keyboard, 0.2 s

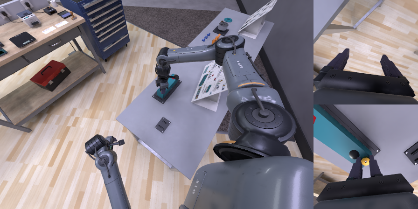R 41 717 500, 1 100 0, 26 0 -97, 24. L -255 750 100, 3 100 3, 5 3 -100, 94. Base. Camera 812, 0 88 47, 100 0 0

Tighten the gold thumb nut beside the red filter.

R> e25 x9
